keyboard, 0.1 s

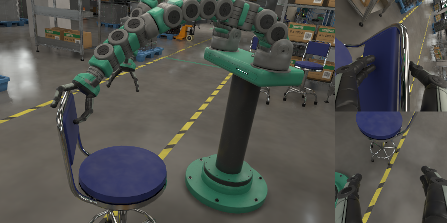R -188 437 1304, -5 81 -59, -99 -11 -7, 126, tips 0 -75 146, 12 74 147, -12 74 147. L -294 369 794, -41 63 -66, -73 -66 -17, 70, tips 0 44 145, 12 -42 147, -12 -43 146. Camera 1122, 4 39 92, 100 -9 0

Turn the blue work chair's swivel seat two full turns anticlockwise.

L> d2 r8 w1 z12
